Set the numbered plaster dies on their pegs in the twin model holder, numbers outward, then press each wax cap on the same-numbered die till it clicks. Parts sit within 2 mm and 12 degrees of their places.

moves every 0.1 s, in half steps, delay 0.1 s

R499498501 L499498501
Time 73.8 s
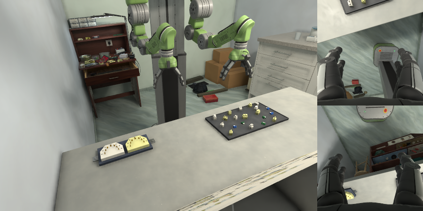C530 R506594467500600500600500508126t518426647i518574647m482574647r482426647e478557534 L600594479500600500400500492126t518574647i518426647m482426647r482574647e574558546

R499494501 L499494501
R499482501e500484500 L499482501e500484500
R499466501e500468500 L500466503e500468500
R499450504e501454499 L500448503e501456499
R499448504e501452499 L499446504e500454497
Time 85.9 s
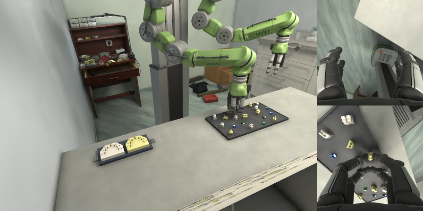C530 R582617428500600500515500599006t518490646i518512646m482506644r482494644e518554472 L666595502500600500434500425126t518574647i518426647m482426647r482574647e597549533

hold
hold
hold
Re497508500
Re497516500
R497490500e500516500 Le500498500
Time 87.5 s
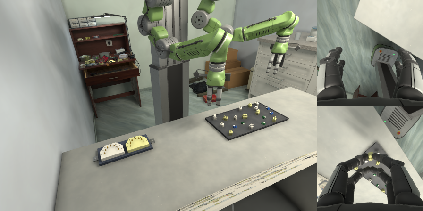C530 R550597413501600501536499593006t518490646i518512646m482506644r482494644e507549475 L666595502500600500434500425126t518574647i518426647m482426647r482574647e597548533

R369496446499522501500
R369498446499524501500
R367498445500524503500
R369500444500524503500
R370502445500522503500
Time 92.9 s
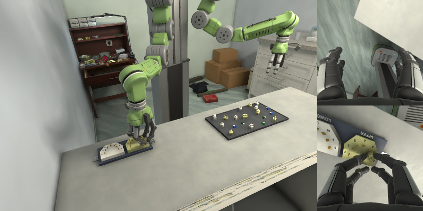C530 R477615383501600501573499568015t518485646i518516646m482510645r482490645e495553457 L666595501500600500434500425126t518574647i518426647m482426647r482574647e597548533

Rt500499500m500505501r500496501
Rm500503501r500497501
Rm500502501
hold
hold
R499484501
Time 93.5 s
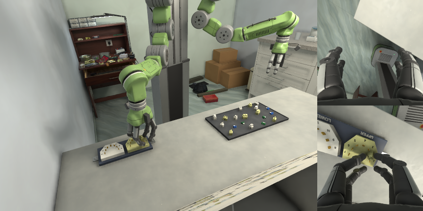C530 R477615383501600501573499568017t518484646i518517646m482517646r482484646e495553457 L666595501500600500434500425126t518574647i518426647m482426647r482574647e597548533

R501468501
R511458503499504501500
R526458505500508500500
R557466504500520500500
R589474505500534500500
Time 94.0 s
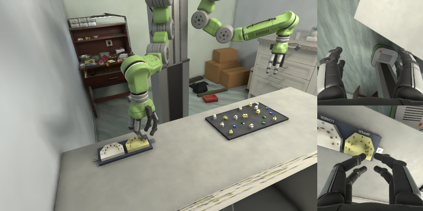C530 R480606383501600500576499565017t518484646i518517646m482517646r482484646e496551458 L665595501500600500434500425126t518574647i518426647m482426647r482574647e597548533

R615484507501544501500
R625490508500548500500
R628496508501550499500
R628496508500550497500
R629498507500550497500
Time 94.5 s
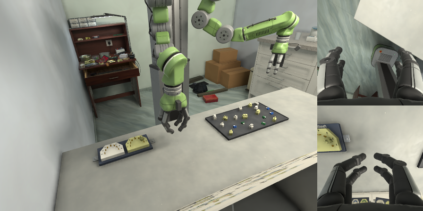C530 R511603385500600500596500529017t518484646i518517646m482517646r482484646e503553461 L666595501500600500434500425126t518574647i518426647m482426647r482574647e597548533

R629500507499550499500
R629502507500550500500
R630504508501548499500
R625508508500548497500
R618512507500546497500
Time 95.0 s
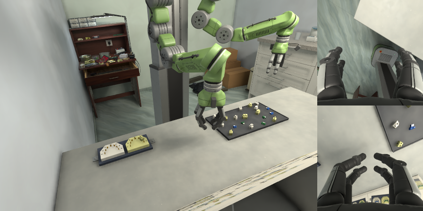C530 R545604387499600500599501486017t518484646i518517646m482517646r482484646e513556457 L666595501500600500434500425126t518574647i518426647m482426647r482574647e597548534

R595520505500538497500
R574524504499530499500
R541526503499518499500
R518522501500508497500
R503514500
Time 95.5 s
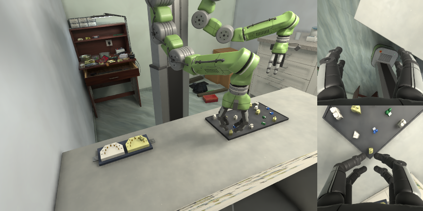C530 R564610388499600500591501459017t518484646i518517646m482517646r482484646e522557452 L666595502500600500434500425126t518574647i518426647m482426647r482574647e597548534

hold
hold
hold
R499498501
hold
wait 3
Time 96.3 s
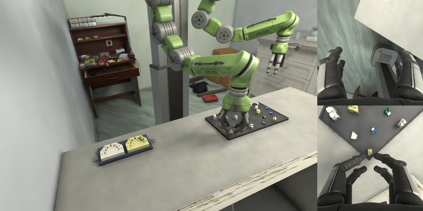C530 R565611388500600500591500459017t518484646i518517646m482517646r482484646e522557452 L666595502500600500434500425126t518574647i518426647m482426647r482574647e597548534

R497498500
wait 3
R499510501
R499520501
R499524501
R499522501
R497522503
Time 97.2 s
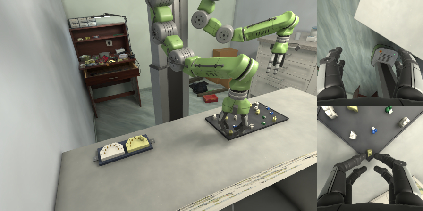C530 R565614388500600500591500459017t518484646i518517646m482517646r482484646e522558452 L666595502500600500434500425126t518574647i518426647m482426647r482574647e597548534

R499518501
R499514501
R499510501
hold
hold
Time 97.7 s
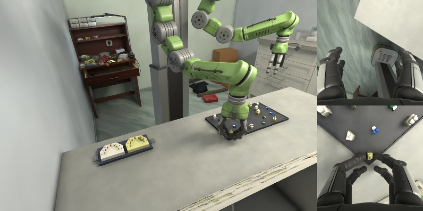C530 R565619388500600500591500459017t518484646i518517646m482517646r482484646e522559452 L666595502500600500434500425126t518574647i518426647m482426647r482574647e597548534

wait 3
Rt500504500i500496500m500495500r500504500
hold
Rt500504500i500496500m500495500r500504500
Rt500504500i500496500m500496500r500504500
Rt500502499i500497499m500497499r500503499
Rt500506497i500490496m500491496r500509496
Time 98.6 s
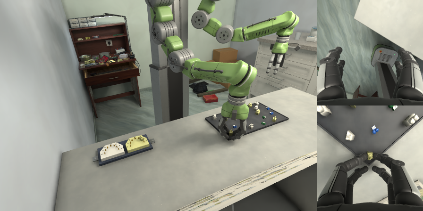C530 R565619388500600500591500459010t518488647i518513647m482512647r482488646e522559452 L666595502500600500434500425126t518574647i518426647m482426647r482574647e597548534

Rt500510495i500485493m500486493r500513493
Ri500485493r500512494
R499496501t500510496i500485493m500490495r500510496
R499492501
R499488501i500485494
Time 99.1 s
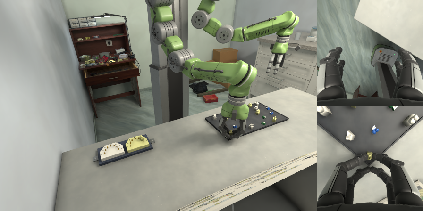C530 R565619388500600500591500459007t518489646i518511646m482506644r482494643e522559452 L666595502500600500434500425126t518574647i518426647m482426647r482574647e597548534

R499484501
R499486501
hold
hold
hold
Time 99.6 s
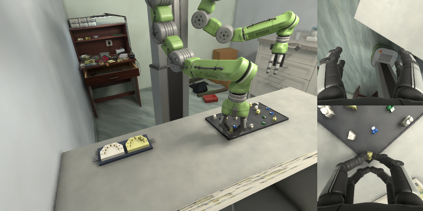C530 R565616388500600500591500459006t518489646i518511646m482506644r482494644e522559452 L666595502500600500434500425126t518574647i518426647m482426647r482574647e597548534

R499480501
R496462502
R479446502500510500500
R452446504500522500500
R417452503500538500500
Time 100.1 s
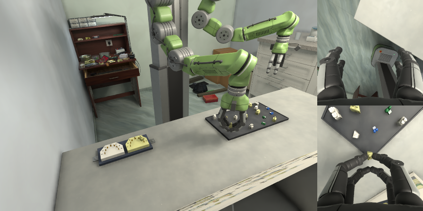C530 R562608388500600500589500455006t518489646i518511646m482506644r482494644e521558452 L666595502500600500434500425126t518574647i518426647m482426647r482574647e597548534

R386466504500552500500
R369478504501558501500
R362486506501560501500
R362492506501562501500
R362496506501562501500
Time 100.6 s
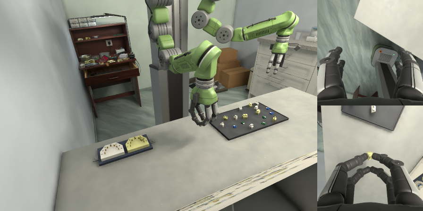C530 R532601389501600500560499420006t518489646i518511646m482506644r482494644e510559459 L666595502500600500434500425126t518574647i518426647m482426647r482574647e597548534

R362498506501562501500
R362500506501560501500
R359502506501562501500
R360504508500560503500
R363508507500560503500
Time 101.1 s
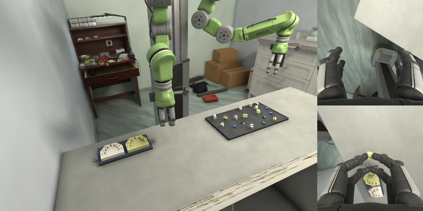C530 R497601389502600500509500400006t518489646i518511646m482506644r482494644e501560463 L666595502500600500434500425126t518574647i518426647m482426647r482574647e597548533

R369510507501558501500
R386514504501550501500
R407518505500540503500
R441520504500524503500
R469518504499512501500
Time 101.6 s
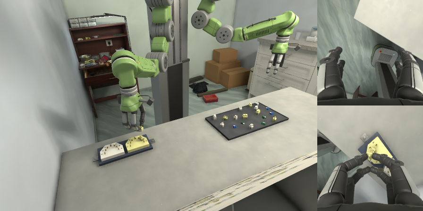C530 R468605390501600500467501406006t518489646i518511646m482506644r482494644e493562460 L665595501500600500434500425126t518574647i518426647m482426647r482574647e597548533

R489512503
R496504502
hold
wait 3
R500498503
R502498504
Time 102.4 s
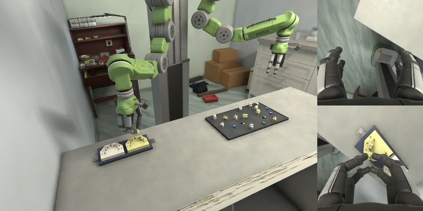C530 R466607390501600500464500407006t518489646i518511646m482506644r482494644e492563460 L665595501500600500434500425126t518574647i518426647m482426647r482574647e597548533

hold
hold
hold
R500508500
R500516500
R501520501
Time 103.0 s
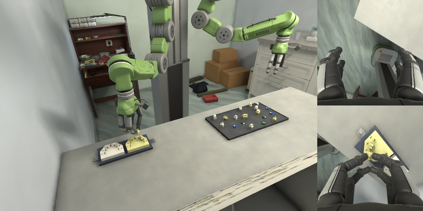C530 R466608390501600500464500407006t518489646i518511646m482506644r482494644e492563460 L666595501500600500434500425126t518574647i518426647m482426647r482574647e597548533

R501518501
R503514500
R503510500
R501508501
R501510501
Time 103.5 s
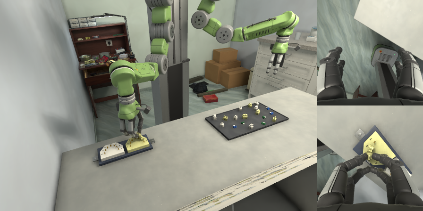C530 R466613390501600500464500407006t518489646i518511646m482506644r482494644e493565461 L666595501500600500434500425126t518574647i518426647m482426647r482574647e597548533

R501510501
R499510501
hold
R500502503
hold
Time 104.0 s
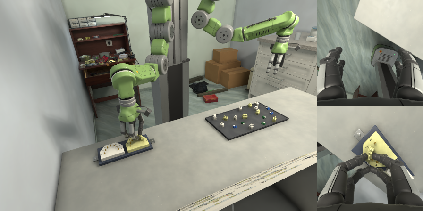C530 R467615390501600500464500407006t518489646i518511646m482506644r482494644e493565461 L666595501500600500434500425126t518574647i518426647m482426647r482574647e597548533

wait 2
Rt500505498i500493497m500495498r500505498
Rt500501500i500499500m500499500r500501500
Rt500499500i500501500m500501500r500499500
Rt500498500i500501500m500502500r500498500
Rt500498500i500502500r500498500
Rt500497500i500502500m500503500r500497500
Ri500503500m500502500
Rt500499500i500502500m500504500r500496500
Rt500499500m500505501r500495501
Ri500501500m500506502r500495502
Rr500496502
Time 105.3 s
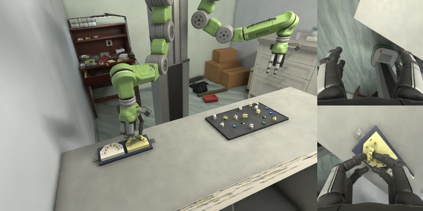C530 R467615390501600500464500407016t518484646i518516646m482512645r482487645e493565461 L666595501500600500434500425126t518574647i518426647m482426647r482574647e597548533

Rm500503501r500497501
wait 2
R500482503
R501468501500498500500t500499500m500501500
R513464504501496501500
R527472509501490501500
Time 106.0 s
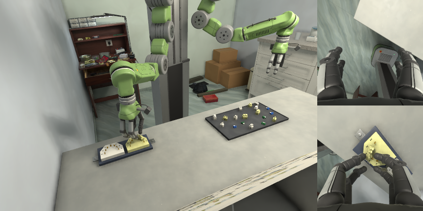C530 R467612390501600500464500407017t518483646i518517646m482516646r482484646e493565461 L665595501500600500434500425126t518574647i518426647m482426647r482574647e597548533

R550482514502472504500
R568490518502452507500
R581494522502438507500
R585496523502430504500
R588498523500428497500
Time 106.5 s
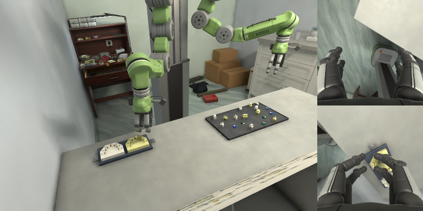C530 R480608393496600500495500400018t518483646i518517646m482517646r482484646e498564466 L666595501500600500434500425126t518574647i518426647m482426647r482574647e597548533

R588498523503428491500
R584498522505430486500
R583498521509432481500
R583500521512432481500
R584500519514432483500
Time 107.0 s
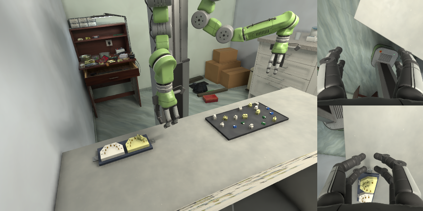C530 R503607399503600503555501417018t518483646i518517646m482517646r482484646e501563472 L666595502500600500434500425126t518574647i518426647m482426647r482574647e597548533

R585500521512430487500
R587498522508430491500
R587498522500430497500
R587498522490430502500
R584498525479432502500
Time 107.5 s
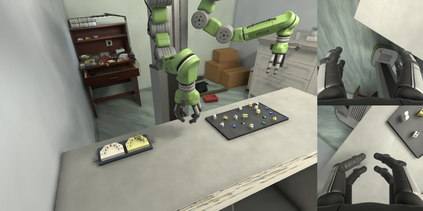C530 R526607405505599514594500466018t518483646i518517646m482517646r482484646e505559470 L666595501500600500434500425126t518574647i518426647m482426647r482574647e597548533

R578498525469436501500e498512542
R573500525462440497500
R570500522457444493500
R567502522456446488500
R566502521456446483500
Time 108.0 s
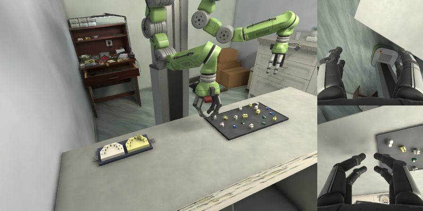C530 R547607410502599488597500522018t518483646i518517646m482517646r482484646e503563480 L666595502500600500434500425126t518574647i518426647m482426647r482574647e597548534

R564502520460446478500
R564502520464444477500
R560504518473448479500
R553504514483456483500
R541506509491472489500
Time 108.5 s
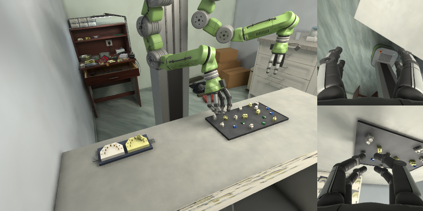C530 R565608415530588464575501566018t518483646i518517646m482517646r482484646e493566492 L666595502500600500434500425126t518574647i518426647m482426647r482574647e597548533

R530506506496484493500
R516504504
R503502503
hold
hold
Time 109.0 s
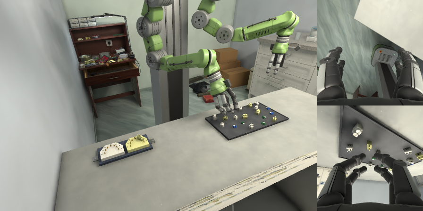C530 R572609417540585466565500576018t518483646i518517646m482517646r482484646e493567492 L666595501500600500434500425126t518574647i518426647m482426647r482574647e597548533

hold
hold
hold
R499500499
hold
R497498500
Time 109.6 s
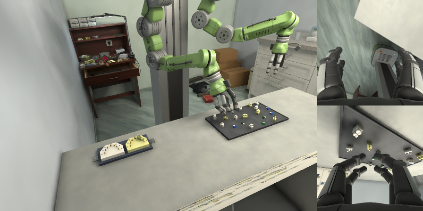C530 R572609416540585466565500576018t518483646i518517646m482517646r482484646e493567492 L666595502500600500434500425126t518574647i518426647m482426647r482574647e597548533

hold
hold
R497510503
R497520503
R499524501
R497522500
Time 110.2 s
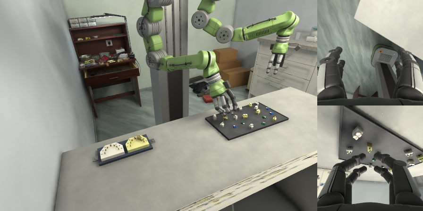C530 R572611417540585466565500576018t518483646i518517646m482517646r482484646e492567492 L666595502500600500434500425126t518574647i518426647m482426647r482574647e597548533

R499522501
R499518501
R499514501500502500500
R496510502
hold
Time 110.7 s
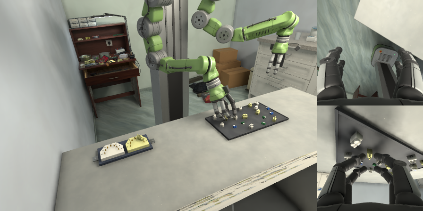C530 R572616416540585465565500576018t518483646i518517646m482517646r482484646e492568492 L666595502500600500434500425126t518574647i518426647m482426647r482574647e597548533

hold
R499498501
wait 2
Rt500504500i500496500m500496500r500504500
hold
Rt500504500i500496500r500504500
Rt500504500i500496500m500496500r500504500
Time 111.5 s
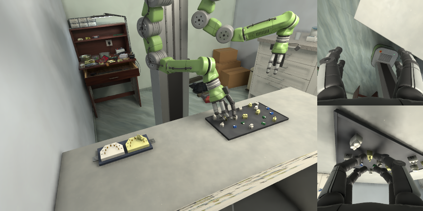C530 R572617417540585465566500575013t518486646i518514646m482515646r482486646e492568493 L666595502500600500434500425126t518574647i518426647m482426647r482574647e597548533

Rt500504500i500496500m500496500
Rt500503498i500494497m500495498r500505498
Rt500507496i500488494m500490495r500510495
Rt500510495i500483492m500487493r500513493
R499496501i500486493m500490495
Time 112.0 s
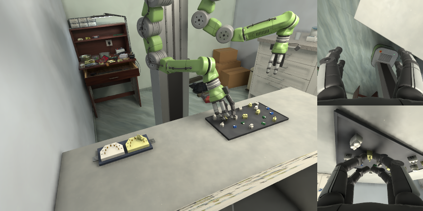C530 R572617417540585465566500575008t518487646i518512646m482508644r482493644e492568493 L666595502500600500434500425126t518574647i518426647m482426647r482574647e597548533

R499492501t500511496i500486494m500491496r500509496
R499488501i500486494
R499486501
R499488501
hold
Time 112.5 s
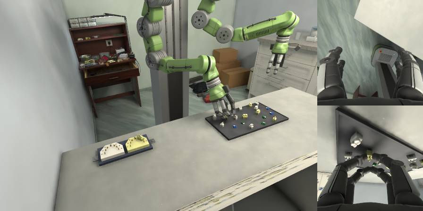C530 R572616417540585465566500575007t518488646i518511646m482506643r482494643e492568493 L666595502500600500434500425126t518574647i518426647m482426647r482574647e597548533

hold
hold
R499480501
R496464499
R484456488500506500500
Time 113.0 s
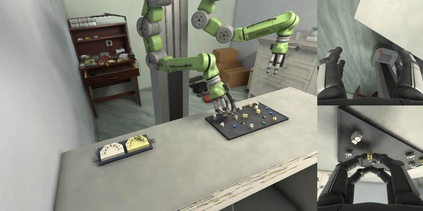C530 R572612417540585465566500575007t518488646i518511646m482506643r482494643e492567492 L666595502500600500434500425126t518574647i518426647m482426647r482574647e597548533

R465462475501518501500
R440470459509536508500
R417478445519554515500
R407484441529560519500
R404490444539562520500
